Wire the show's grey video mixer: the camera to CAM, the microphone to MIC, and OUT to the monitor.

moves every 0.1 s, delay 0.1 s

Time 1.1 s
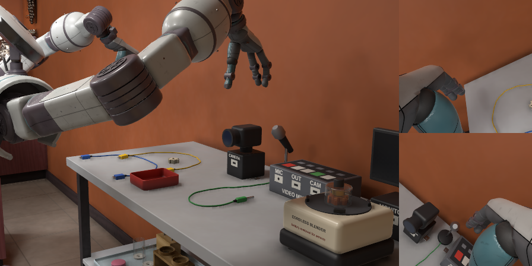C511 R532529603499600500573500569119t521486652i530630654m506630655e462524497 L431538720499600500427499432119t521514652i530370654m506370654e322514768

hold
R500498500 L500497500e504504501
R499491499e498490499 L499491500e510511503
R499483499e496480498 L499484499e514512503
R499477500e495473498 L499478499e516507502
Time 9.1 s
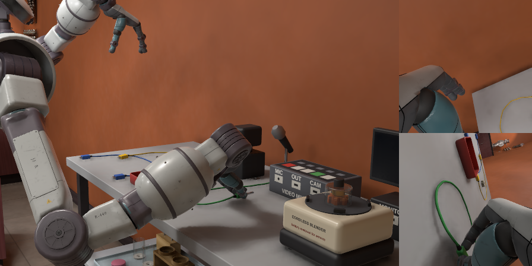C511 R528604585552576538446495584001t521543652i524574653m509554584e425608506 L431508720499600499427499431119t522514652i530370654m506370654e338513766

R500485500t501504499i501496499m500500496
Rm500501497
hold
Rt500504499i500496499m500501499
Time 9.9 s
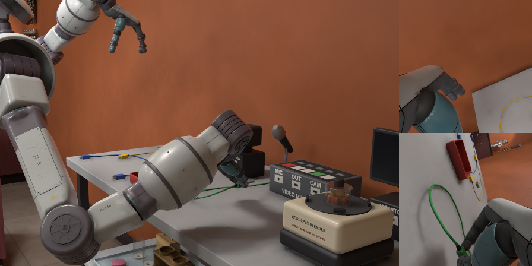C511 R530596588552576538446495584002t521543652i524574654m509556579e433604507 L431508720499600499427499431119t522514652i530370654m506370654e338513766

R521474526t501505499i501495499
R514483516500500500500t501507498i501493498
R505493505t501509498i501491498
Rt501508498i501492498
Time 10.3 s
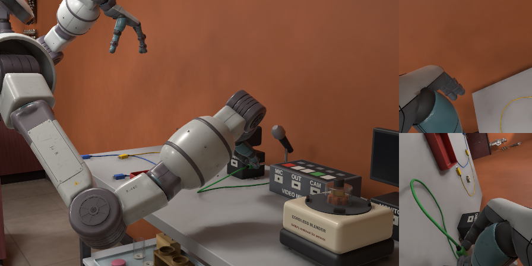C511 R538587597552577538446495584001t521543652i524574654m509556579e443598509 L431509721499600499427499431119t521514652i530370654m506370654e338513766

Rt501504499i501496499
hold
hold
Rt501505499i500495498
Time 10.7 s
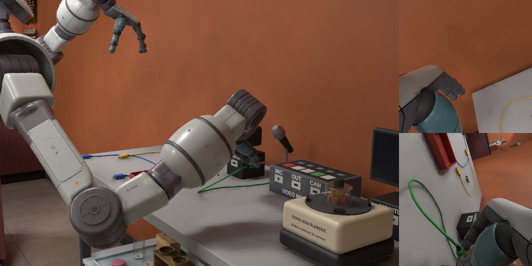C511 R538587596552577538446495584001t521543652i524574654m509556579e443598509 L431509720499600499427499431119t522514652i530370654m506370654e338513766

Re500502503
R503509497
R507520494499501502500
R511526492498502503500
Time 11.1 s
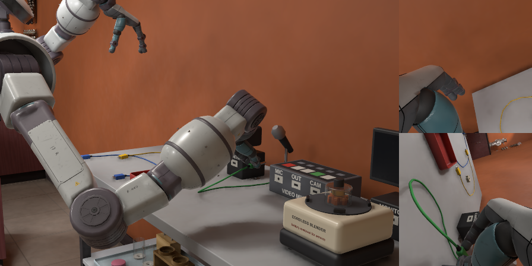C511 R538590596552577538446495584002t521543652i524574654m509556579e442599510 L431508720499600499427499431119t521514652i530370654m506370654e338513766

R514526493498502502500
R515519499
R514508504i501495499
R509501505500501500500t501507498i501493498
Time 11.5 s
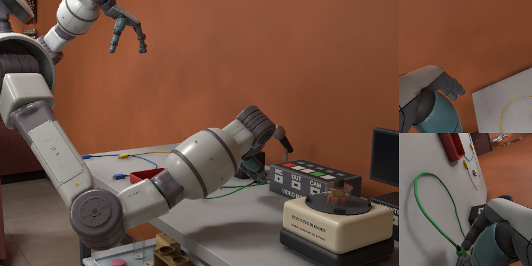C511 R545599594550579535448495585002t521543652i524574654m509556579e444599512 L431508720499600499427499431119t522514652i530370654m506370654e338513766

Rt501506499i501495499
hold
hold
Ri501494499
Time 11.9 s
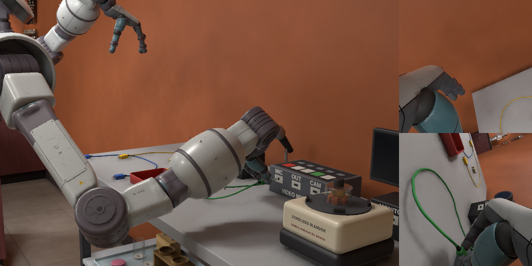C511 R546599595550579535449495586001t521543653i524574654m509556579e444599512 L431509720499600499427499431119t522514652i530370654m506370654e338513766

hold
hold
R501500500500501500500t501507498i500493498
R501500500500502500500
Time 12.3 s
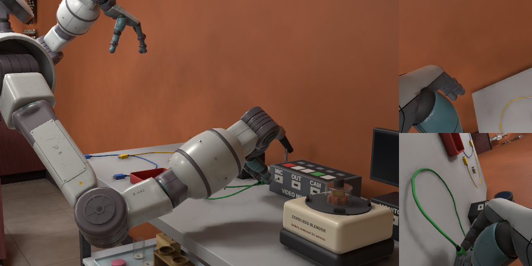C511 R546599595550579535449495586001t521543653i524574655m509556579e444599512 L431509720499600499427499431119t522514652i530370654m506370654e338513766

R502500501
R503499502
R505499504
R507500505
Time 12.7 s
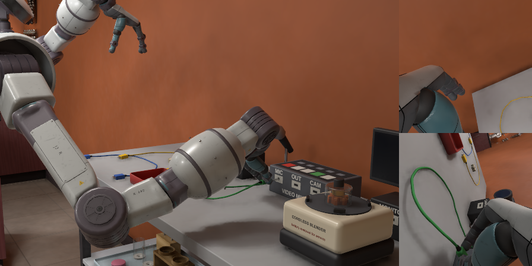C511 R547599595551579534450495587001t520543653i524574655m509556579e445598513 L431509720499600499427499431119t521514652i530370654m506370654e338513766

R505501503
hold
hold
R502499501
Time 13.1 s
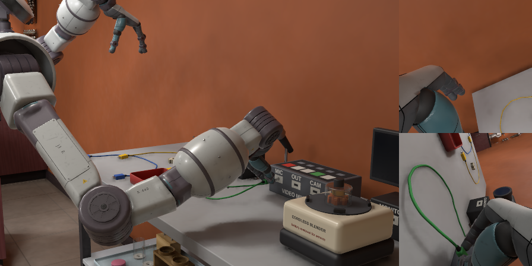C511 R549600597551579534450495587001t520543653i524574655m509556579e446598513 L431509720499600499427499431119t522514652i530370654m506370654e338513766

R503500502t502512497i502487496m500500501
R504501503t503520493i504480492
R505501503t503525491i504476490
R505501503t504529488i505472488
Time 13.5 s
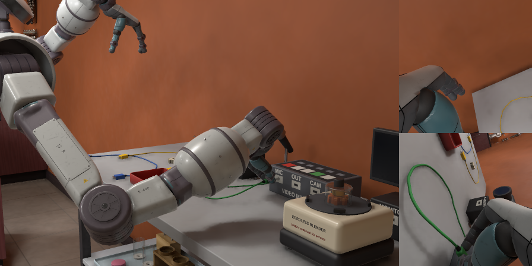C511 R550599597551579534450495587000t521544653i525573654m509556579e447598514 L431508720499600499427499432119t522514652i530370654m506370654e338513766

R505502503t504534485i506468485m500500499
R505502503t506538482i508464482
R505501503t507542479i509460478
R506501503t508546475i510456474
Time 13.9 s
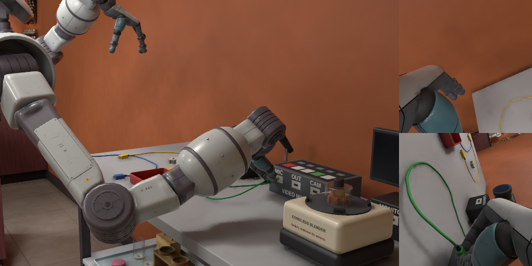C511 R551600598551579534450495587000t521545652i524573654m509556579e449597515 L431508720499600499427499432119t522514652i530370654m506370654e338513766

R507502504
R508503505
R509504505t507545476
R509504505
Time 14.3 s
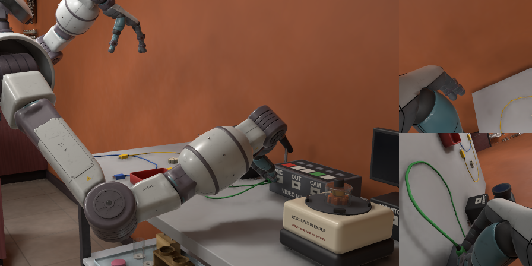C511 R553599599551579534450495586000t521546652i524573654m509556579e450596516 L431508720499600499427499432119t522514652i530370654m506370654e338513766

R507503505
R507503505
R507503504
R507504504
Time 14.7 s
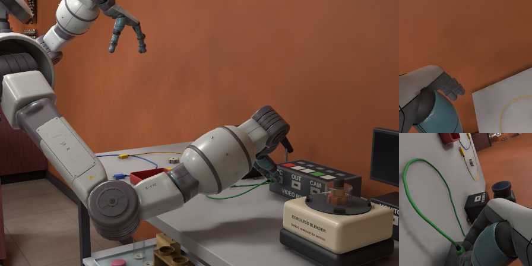C511 R554599600551579534450495587000t521546652i524573654m509556579e451596517 L431508720499600499427499432119t522514652i530370654m506370654e338513766

L503501501500500500500
R504503502
R500502500
R498501499
R496500498 L500501501
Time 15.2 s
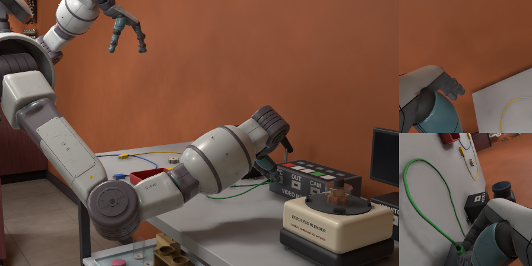C511 R554600600551579534450495587000t520545652i524573654m509556579e450596516 L431508720499600500427499431119t522514652i530370654m506370654e338513766

hold
hold
hold
Rt504524490i504476490 L487507511502504501500e469492508
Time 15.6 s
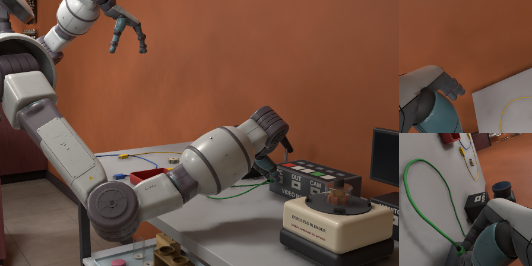C511 R553600599551579534451495587000t519546652i524573654m509556579e450596516 L431509720499600499427499431119t522514652i530370654m506370654e337513766

Rt501500500i500499500 L473516524503508502500e438484513
R498499499t500499500i500500499e500501500 L462520533503510502500e422485512
Ri500500499e501502502 L460523535503510502500e427502509
Rt501500500 L466519531503509502500e442513505
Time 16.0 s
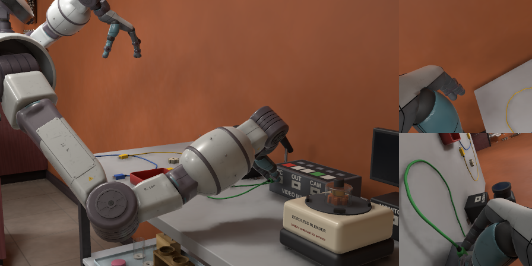C511 R553600599551579534450495587002t519543652i524575654m509556579e450597516 L422515729496600504421499439119t521514652i530370654m506370654e316508770

R500501500i500501500 L475517524502508502500e456513502
R499499499t501496499i499504500m500500501 L487509513e477507500
R497497498t502489500i499510501m500500502 L495503504501501500500
R494494496t502485501i498512501m500499509
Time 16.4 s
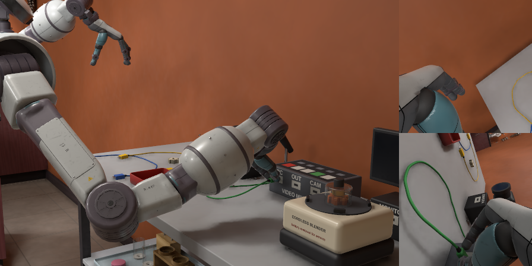C511 R552599599551579534450495587006t519541652i523578654m509556579e449597516 L410521740495600507415500448119t521514652i530370654m506370654e297513772

R492488494t501490501m500499506
R491472495500503500500i500503500m500499509
R491455496500507500500t501500500i500499500m500500507
R490443497500510500500m500499504
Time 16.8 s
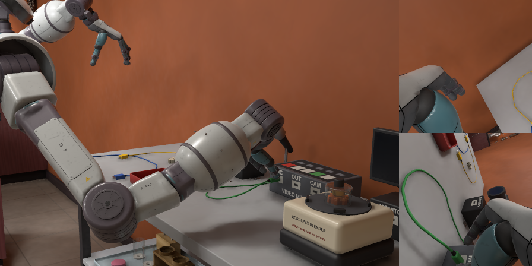C511 R549590597552579532453495588022t521529653i522588655m509554589e449594512 L410521739495600508415500448119t522514652i530370654m506370654e297513771

R487438498500512500500m500500502
R480444508500519500500
R472455520500526500500m500501501e503492496
R469467528501530499500e504495500 L500500500
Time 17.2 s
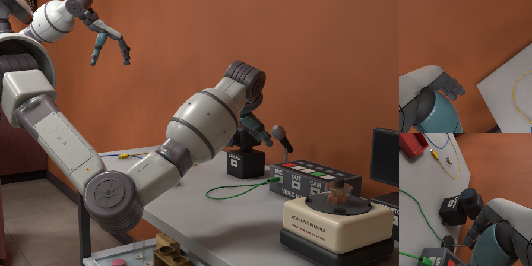C511 R542565598558579518477496597021t522529653i522587655m509554592e452587508 L410521739495600508415500448119t522514652i530370654m506370654e297513771

R468477532501531499500e509490502
R468486535501531500500e517483506
R470489534501530499500
R476493528501524499500e526469507
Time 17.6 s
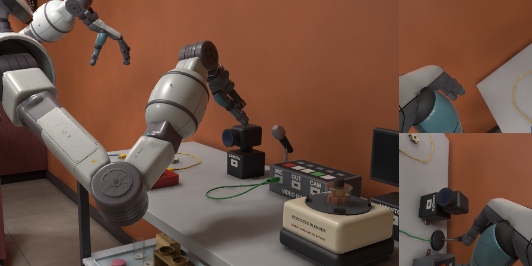C511 R528556611561579489523496597021t522529653i522587655m509554593e459579511 L410521739495600508415500448119t522514652i530370654m506370654e297512771

R482496522501518499500e523471507
R484498518501516500500e522475512
R485498518501516500500e523485524
R485499519501516500500
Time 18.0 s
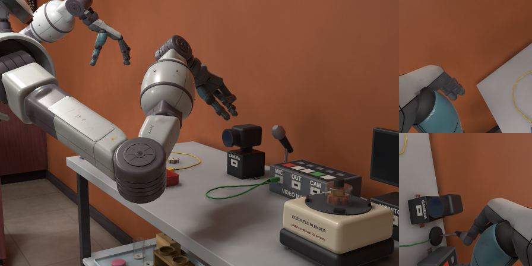C511 R521554618557578473548495588021t522529653i522587655m509554593e467570514 L410521739495600508415500448119t522514652i530370654m506370654e297512771

R485499520500517500500
R484499521500517500500
R485498520500514500500e519497542
R489498515500508500500e517475517
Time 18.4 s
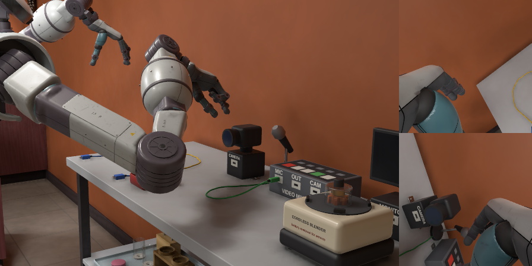C511 R513554627547578459570494571021t522529653i522587655m509554593e479570537 L410521739495600508415500448119t522514652i530370654m506370654e297512771

R494498507500505500500e514460497
R496500503500505501500e511458491
R496501505500505501500e510459494
R496501507500504501500e509460496
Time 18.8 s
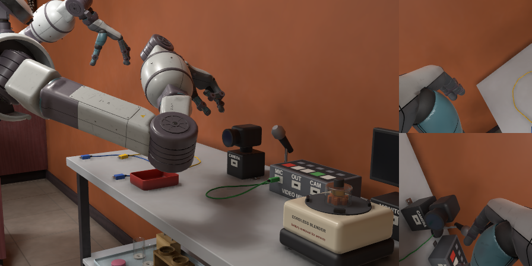C511 R510553631544577454577494564021t522529653i522587655m509554593e484553536 L410521739495600508415500448119t522514652i530370654m506370654e297512771

R496501506501505501500e508461497
R495501506501505501500e507462501
R495501505501504501500e505463503
R496500504501504501500e504463503
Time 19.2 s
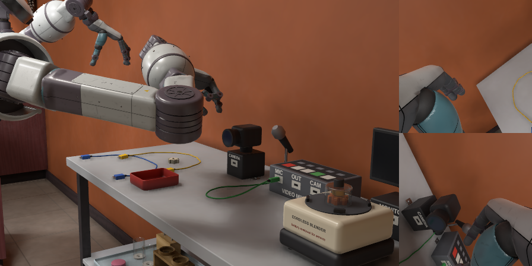C511 R508553633540577451581495558021t522529653i522587655m509554593e487540536 L410521740495600508415500448119t522514652i530370654m506370654e297512772

R495501505500505501500e505465505
R495501506500505501500e504465509
R496500506500505500500e503465508
R495500507501505500500e502463511
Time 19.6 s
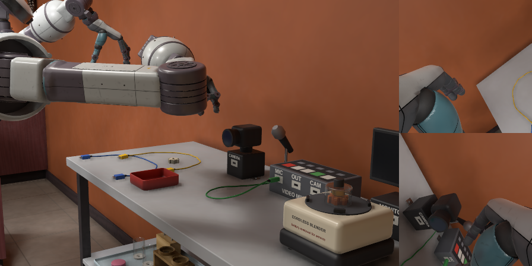C511 R506553635536577448586495551021t522529653i522587655m509554593e489521539 L410521739495600508415500448119t521514652i530370654m506370654e297512771

R494500508501507501500e502460515 Le500501501
R493500508500508501500e501460520
R493500508500507500500e500464519
R493501509500507500500e499466521
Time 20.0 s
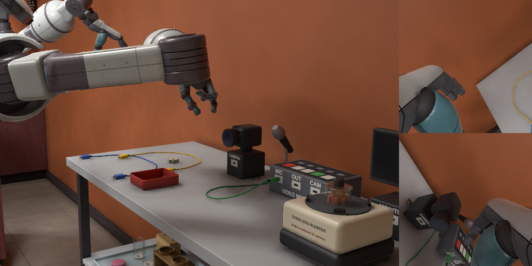C511 R503554638531578445590495543021t522529653i522587655m509554593e490508545 L410521739495600508415500448119t522514652i530370654m506370654e297512771

R494501508500508501500e499471521
R494500509500508501500e498473523
R493500509500507500500e497473522
R489502514500512500500e495465535
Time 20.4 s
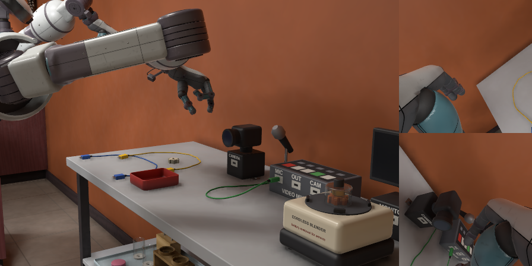C511 R499554642523577441595495531021t522529653i522587655m509554593e489492557 L410521739495600508415500448119t522514652i530370654m506370654e297512771

R484502521500519500500e490453554
R479504527500524500500e485452567
R476507531499528500500e482460572
R475510532499530500500e481472572
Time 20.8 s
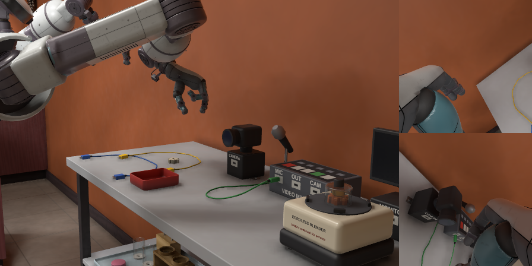C511 R491556650505577437600495501021t522529653i522587655m509554593e483473583 L410521739495600508415500448119t521514652i530370654m506370654e297512771

R476515531500531501500e482485567
R477521529500531501500e484495560
R480533525500530501500e490509552
R484545520500528500500e500526540
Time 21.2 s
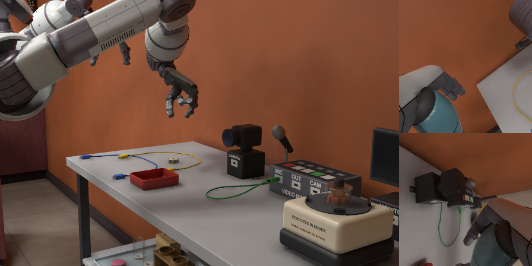C511 R479563664476577441590495456021t522529653i522587655m509554593e476470610 L410521739495600508415500448119t522514652i530370654m506370654e297512771

R492557510500522500500e508538527
R499562502500516501500e511540516
R501555498500511501500e509535512
R501540499501508500500
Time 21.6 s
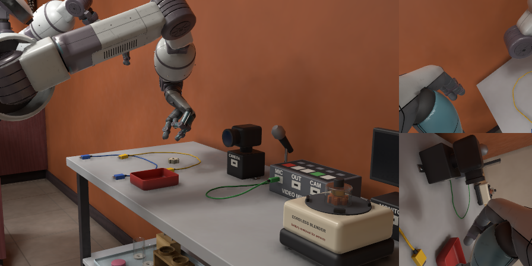C511 R476588668458576450572494431021t522529653i522587655m509554593e480487619 L410521740495600508415500448119t521514652i530370654m506370654e297512771

R500521500
hold
hold
hold
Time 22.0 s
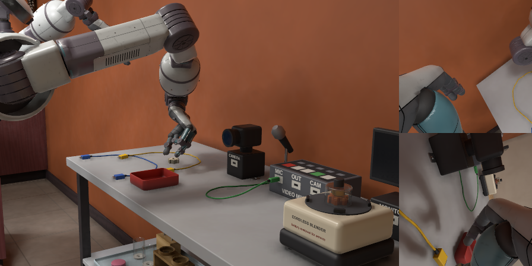C511 R475596668456576453569495427021t522529653i522587655m509554593e481490620 L410521739495600508415500448119t521514652i530370654m506370654e297512771

hold
R500502499
R498512498
R497522496500501500500
